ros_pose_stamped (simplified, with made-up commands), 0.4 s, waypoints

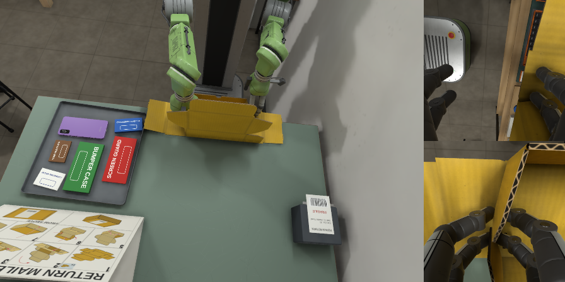R 536 -116 17, 1 0 -100, -6 100 0, 0, tips 19 -5 146, 18 9 146, -18 6 145, -18 -8 146. L 420 137 19, -1 0 -100, 100 7 -1, 100, tips 18 58 147, 18 -58 147, -18 -58 146, -18 57 147. Base. Camera 976 -60 808, -41 6 -91, -7 99 10
right_pose: {position: {x: 0.5359, y: -0.1158, z: 0.0173}, orientation: {x: -0.031, y: 1.000, z: 0.001, w: 0.004}}
right_gripper: {position: 0.0000}
right_thumb: {thumb_x: 0.0188, thumb_y: -0.0050, thumb_z: 0.1459}
right_index: {index_x: 0.0184, index_y: 0.0087, index_z: 0.1462}
right_middle: {middle_x: -0.0184, middle_y: 0.0063, middle_z: 0.1455}
right_ring: {ring_x: -0.0184, ring_y: -0.0077, ring_z: 0.1462}
left_pose: {position: {x: 0.4200, y: 0.1375, z: 0.0194}, orientation: {x: -0.681, y: -0.732, z: 0.002, w: 0.002}}
left_gripper: {position: 0.0998}
left_thumb: {thumb_x: 0.0182, thumb_y: 0.0580, thumb_z: 0.1465}
left_index: {index_x: 0.0184, index_y: -0.0578, index_z: 0.1467}
left_middle: {middle_x: -0.0184, middle_y: -0.0583, middle_z: 0.1465}
left_ring: {ring_x: -0.0184, ring_y: 0.0565, ring_z: 0.1468}
base: {forward: 0.0000, left: 0.0000, turn_left: 0.000}

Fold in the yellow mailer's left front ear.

right_pose: {position: {x: 0.5343, y: -0.1166, z: 0.0070}, orientation: {x: -0.033, y: 0.999, z: 0.000, w: 0.000}}
right_thumb: {thumb_x: 0.0186, thumb_y: 0.0044, thumb_z: 0.1417}
right_index: {index_x: 0.0184, index_y: -0.0077, index_z: 0.1392}
right_middle: {middle_x: -0.0184, middle_y: -0.0069, middle_z: 0.1396}
right_ring: {ring_x: -0.0184, ring_y: 0.0067, ring_z: 0.1398}
left_pose: {position: {x: 0.4286, y: 0.0844, z: 0.0187}, orientation: {x: -0.681, y: -0.732, z: 0.001, w: 0.000}}
left_gripper: {position: 0.1002}
left_index: {index_x: 0.0184, index_y: -0.0581, index_z: 0.1467}
left_middle: {middle_x: -0.0184, middle_y: -0.0581, middle_z: 0.1465}
left_ring: {ring_x: -0.0184, ring_y: 0.0595, ring_z: 0.1468}
base: {forward: 0.0001, left: 0.0000, turn_left: 0.000}
